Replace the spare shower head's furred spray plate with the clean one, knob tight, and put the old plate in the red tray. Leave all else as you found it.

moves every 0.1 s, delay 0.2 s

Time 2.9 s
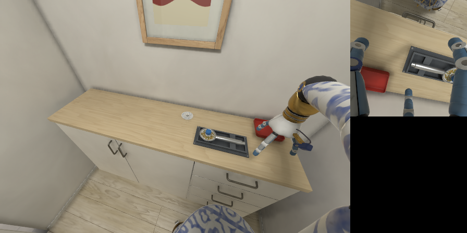C544 R596608324500600500413500549142t500418647i571541647m429541647e557533253

hold
R498500501500505500500t500506500i495497500m505497500
R496500503500512500500t500512500i490494500m510494500
R493501506500522500500i490494500m510494500
R490501508500532500500t500509499i491495499m509495499
R486502511500538500500t500506500i491495500m509495500
R483502513500540500500t500506500i490495500m510495500
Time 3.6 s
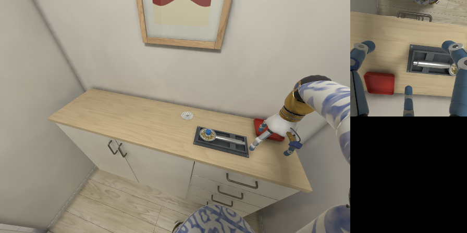C544 R593608326500600500433500574122t500430647i560534647m440534647e557534254

R480502515500541501500t500506500i490494500m510494500
R478503517500541501500t500507500i490494500m510494500
R477503518500541500500t500507500i490494500m510494500
R476503519500541500500t500508500i490494500m510494500
R476503518500540500500t500508500i490494500m510494500
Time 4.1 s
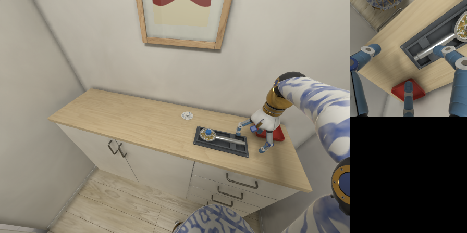C544 R582610335500600500504500600094t500440647i545526647m454526647e556535259

R476502518501540500500t500509500i490494500m510494500
R476503519501541500500t500509500i489494500m511494500
R476503519500541500500t500509500i491495500m509495500
R476503518500541500500t500512500i495497500m505497500
R476503518501541500500t500512500i497498500m503498500
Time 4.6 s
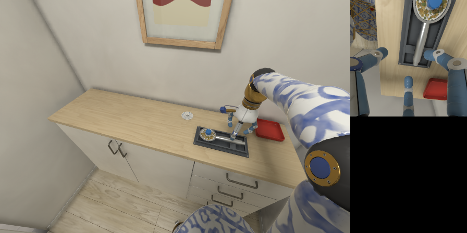C544 R568611345500600499573500569063t500454647i531518647m469518647e554537266

R477503518501541500500
R476503519500541500500t500507498i489493496m512493496
R475504519500541500500t500502500i499500500m501500500
R476505518501541500500t500506499i494497498m506497498
R479507516501541500500t500501501i505503502m495503502
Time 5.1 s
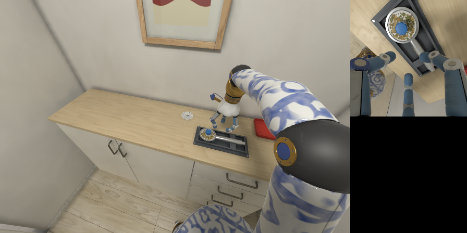C544 R556613355500600499600500505043t500466646i524514645m476514645e551540273

R482508514501541500500m496502501
R486509511501540500500i504502501
R489511508500541500500
R494509505500536500500
R497507503501529500500
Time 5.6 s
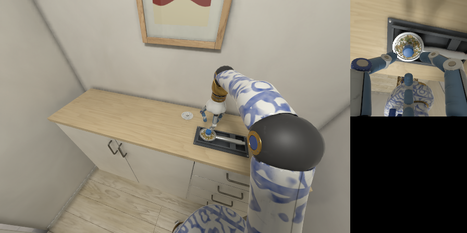C544 R546618363500600500570500429047t500468647i527516647m473516647e544545282

R499504500501518500500
R500502500500509500500
R501501500
hold
hold
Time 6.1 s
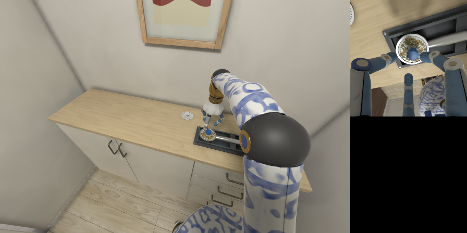C544 R545620363500600500545500411047t500468647i527516647m472516647e542545283

hold
R501506498t500503500i498499500m502499500
R503513495t500506498i492496497m508496497
R504519493t500502500i498499500m502499500
R504523494t500506498i492495497m508495497
R502521496t500499501i502501501m498501501
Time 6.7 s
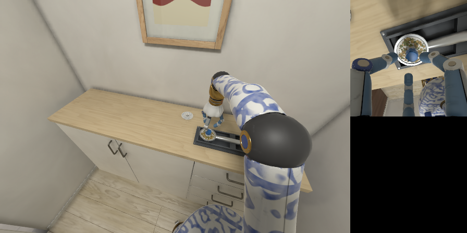C544 R546623362500600500545500411043t500471646i525515646m474515646e543545283

R501514499i502501501m498501501
R500507500
R500503500
R500501499
hold
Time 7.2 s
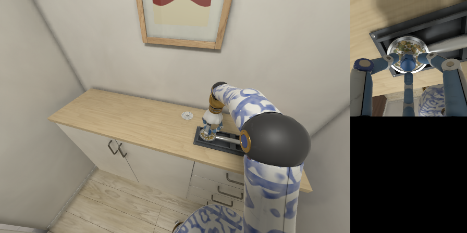C544 R547632361500600500545500411040t500472646i524514646m476514646e543545283

R500500500
hold
Rt500503500i498499500m502499500
R500499500500499500500t500508500i493496500m507496500
R500499500500498501500t500512500i490494500m510494500
R500500500500497501500t500512500i490494500m510494500
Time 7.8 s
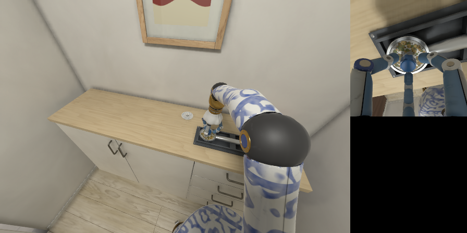C544 R547633361500600500545500411039t500473647i524514646m476514646e543545283

R501500500500495500500t500501499i499500499m501500499
R500500499500491500500t500505496i494496495m506496495
R500501499500488500500t500510493i487492491m513493491
R500500500500483500500t500509495i490493494m511495494
R500499500500478500500i492494496m510497496
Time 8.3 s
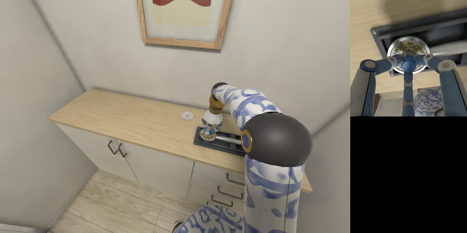C544 R547633361499600500555500417027t500479646i518511646m481510646e543545283

R500499500500473500500i492493496
R500499500500470500500t500508497
R500499500500466500500
R501499500501462500500
R501499500501454500500i491492495m511496495
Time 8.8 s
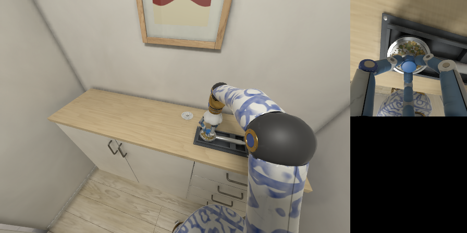C544 R547633361500600500591500458026t500479646i518511645m482510645e546545283

R500499499500448500500t500510496i489491494m513495494
R500499500500446500500t500511495i487491493m514494493
R501499500500445500500t500512495i486490493m515494493
R500499500500445501500
R500499500500446501500i486490492
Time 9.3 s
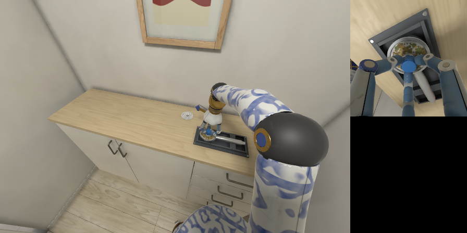C544 R547633361500600500591500541025t500479646i518511645m482510645e549545283

R500499500500445500500
R500499500500444500500
R500499500500444500500
R500500500500445500500
R500500500500445500500
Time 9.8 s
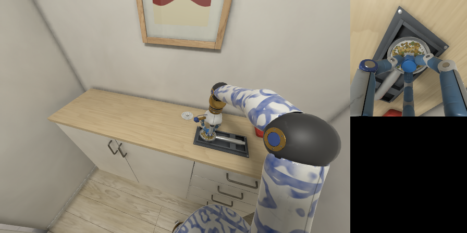C544 R547633361500600500501500600025t500480646i518510645m482510645e555546284

R500499500500445500500
R500499500500445500500
R500499500500446500500
R500499500500444500500
R500500500500445500500
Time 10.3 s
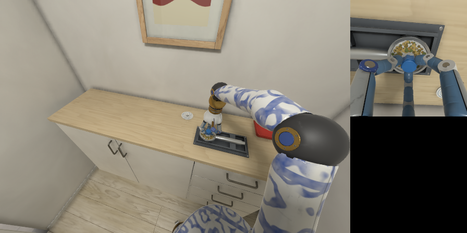C544 R547633361500600500420500559025t500479646i518510645m482510645e560547284

R500500500500446501500
R500499499500446501500
R500499499500445500500
R500500500501445500500
R500500500500451500500
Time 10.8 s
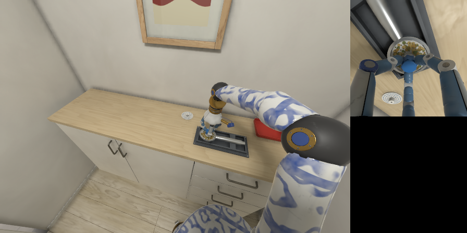C544 R547633361500600500413500451025t500480646i518510645m482510645e567549285

R500499500500458500500
R500500500500475500500
R500500499
Rt500507497i492492496m509498497
hold
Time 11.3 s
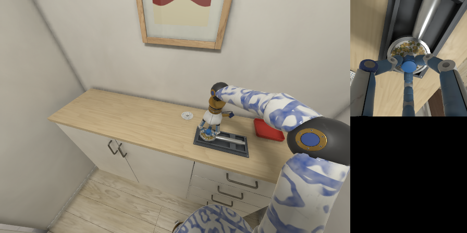C544 R547633361500600500456500410025t500480646i518510645m482510645e571551286

Rt500506498i494494497m507498498
Rt500502499i497498499m503499499
R501500500500502500500t500500499i500501500m500500499
R500500500500504500500t500499500i501501500m499500500
R500500500500506500500t500498500i501501500m499501500
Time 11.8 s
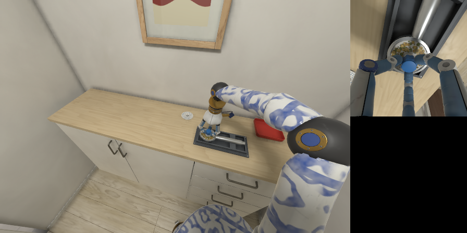C544 R547633361500600500455500411027t500478646i519511646m481511646e571551286

R500500500500515500500t500498500i502501500m498501500
R500500500500527500500t500498500
R500499500500540500500
R500499499500550500500
R500500500500554500500t500499500
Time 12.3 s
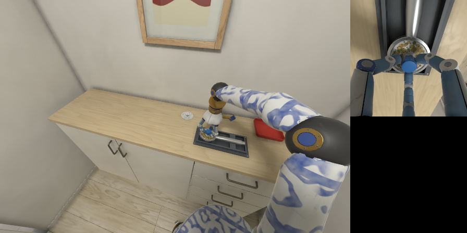C544 R547633361500600500429500430032t500476646i521512646m479512646e569550286

R500500500500554500500i501501500m499501500
R501499500500555500500t500498500m498501500
R500499500500554500500m498501501
R500500500500555500500i501501501
R500500500499555500500t500499501m499501501
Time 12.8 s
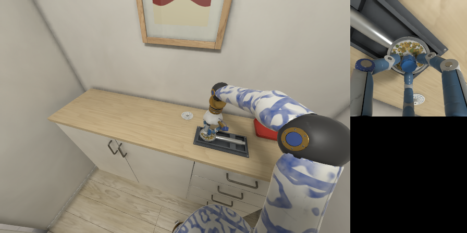C544 R547633361500600500403499524035t500474646i522513646m478512646e563547284

R500499500499554500500
R500499500500556500500
R500500500500555500500
R501500500500555500500
R501500500500555500500
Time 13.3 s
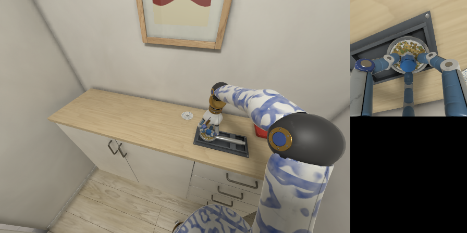C544 R547633361499600500482500598038t500473647i523514647m477513647e555546284

R500500499499555500500
R500500500499554500500
R500500500500556500500e494500500
R500499500500555499500
R500499500500554499500
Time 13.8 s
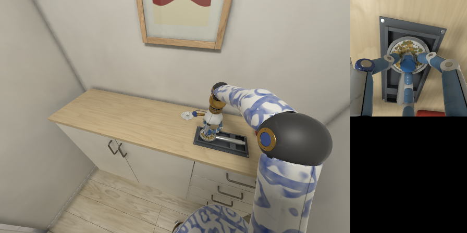C544 R547633361499600500569501573038t500473647i523514647m477513647e551545284

R500500500500555500500
R500500499500555500500
R500500500500554500500
R500500500500554500500
R500499500500547500500
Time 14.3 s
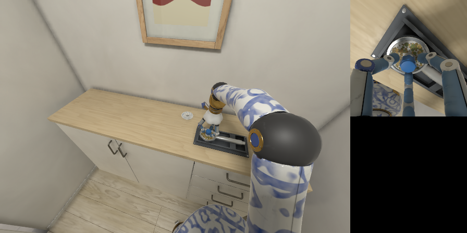C544 R547633361500600500595500468038t500473647i523514647m477513647e546545283

R500499500500536500500
R500500500500521500500
hold
hold
R500500500500499499500t500504500i497498500m502499500
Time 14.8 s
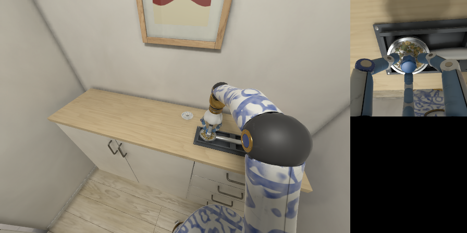C544 R547633361499600500563501423038t500473647i523514647m477514647e543545283

R500500500500498499500t500509500i492495500m507496500
R500499500500496500500t500513500i489494500m510494500
R500499500500492500500t500502499i497498499m502499499
R500500500500478500500t500504497i494496496m506497497
R500500499500462500500t500508494i489492492m512494493
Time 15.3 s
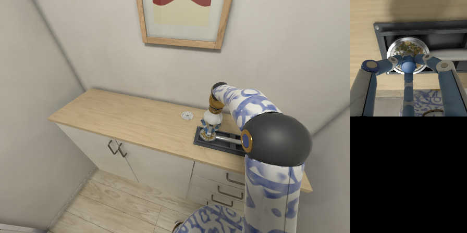C544 R547633361500600500569500427027t500480648i518511648m480511648e543545283

R500499500500451500500t500511495i486491492m514492493
R500499500500446500500i488492493
R500499500500446500500m513493494
R500499500500445500500
R500499500500445501500m514494494
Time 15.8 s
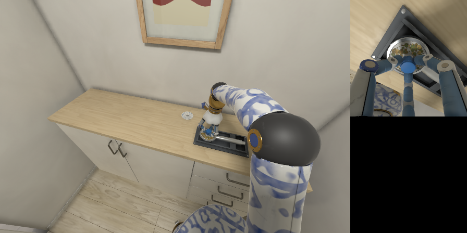C544 R547633361500600500600500508025t500480646i517511646m481510646e548545283

R501499500500444501500
R501499500500445500500
R500499499500445500500
R500499500500445500500
R500499500500445500500
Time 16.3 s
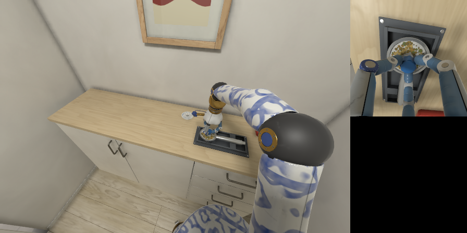C544 R547633361500600500544500590025t500480646i517510646m482511646e553545283

R500499500500445500500
R501499499500445500500t500510496i489491494m513494494
R500499499500446500500
R500500500499445500500
R500500500499444500500
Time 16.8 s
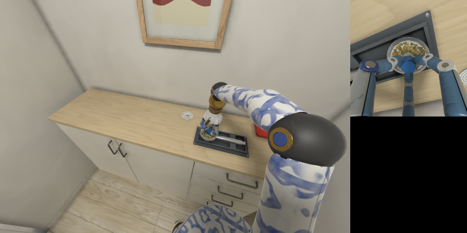C544 R547633361500600500445500584025t500480646i518510646m482511646e558546284

R500499500500445501500
R500499500500445501500e515503501
R500499500500445500500
R500499500500445500500
R500499499500445500500
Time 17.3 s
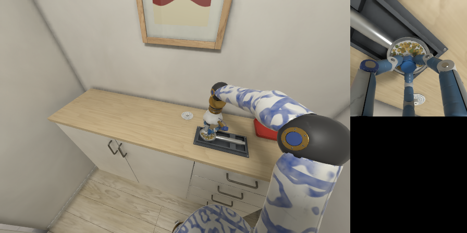C544 R547633361500600500400500494025t500480646i518510646m482511646e564548285

R500499500500445500500
R500499500500445501500
R500499500500448501500i488492494m512493494
R500499500500454500500
R500499499500471500500
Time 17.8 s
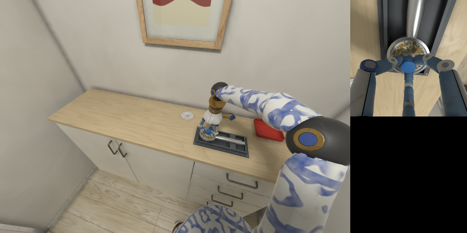C544 R547633361500600500453500412025t500480646i518510646m482511646e571551286

R500499499
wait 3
R500499500
hold
hold
R500498499500501500500t500505498i494496497m506496497
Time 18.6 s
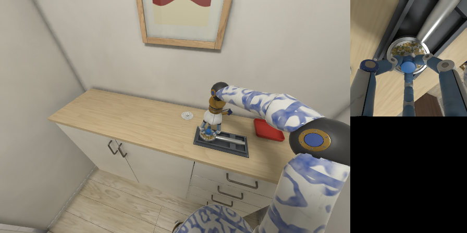C544 R547633361500600500476500403025t500480646i518510646m482511646e573552286

R500498499500502500500t500501500i499500500m501500500
R500499500500503500500t500499500i501501500m499500500
R500499500500507500500t500498500i501501500m499501500
R500499500500522500500t500498499i502501499m498501499
R500499499500538500500t500498500i502501500m498501500
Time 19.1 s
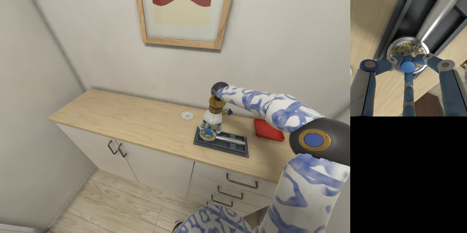C544 R547633361500600500472500404029t500478647i519511647m481512647e572551286

R500500500500549499500t500497500i503502500m497501500
R500500500500553499500t500497500i502501500
R500499500500554500500i502501500m499500500
R500500500500555500500m499500500
R500500500500555500500i501501500
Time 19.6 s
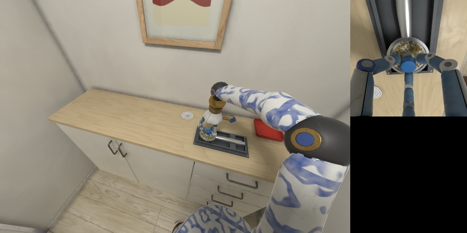C544 R547632361500600500417500444035t500474647i522512646m478513646e567549285

R500500500500555500500
R500499500500555500500
R500499500500555500500
R500500500500555499500
R500500500500554500500
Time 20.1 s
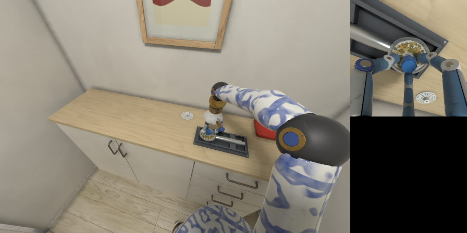C544 R547632361500600500410500544037t500473646i523513646m477513646e561547284

R500499500500554500500
R501499499500555500500
R500500500500555500500
R500500500500556500500
R500500500500555500500
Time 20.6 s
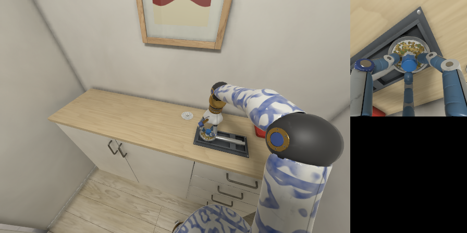C544 R547632361500600500503500600037t500473646i523513646m477513646e554545283

R500500500500555500500
R500499500500555500500
R500499500500554500500
R500500499500555500500
R500500500500554500500
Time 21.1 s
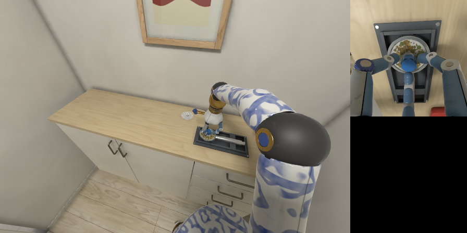C544 R547632361500600500582500557037t500473646i523513646m477513646e550545283

R500499500500555500500
R500500500500555499500
R500500500500551499500
R500500500500546500500
R501500500500528500500e500500500
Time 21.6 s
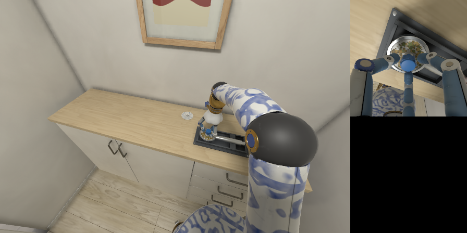C544 R547632361500600500591500458037t500473646i523513646m477513646e545545283

hold
R500499500
hold
Rt500502500i498499500m502499500
R501500500500499500500t500508500i493496500m507496500
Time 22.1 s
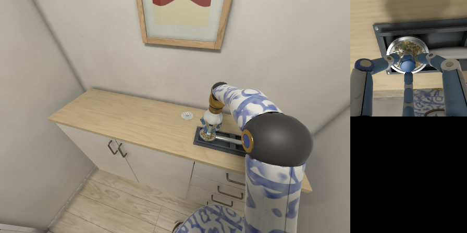C544 R547632361500600500564500423037t500473646i523513646m477513646e544545283

R500500499500498500500t500511500i490494500m510494500
R500500499500497500500i493496500m507496500
R500500500500493500500t500502498i497498498m503498498
R500501500500478500500t500506495i492495494m508495494
R500501500500461500500t500509494i488492492m513493492
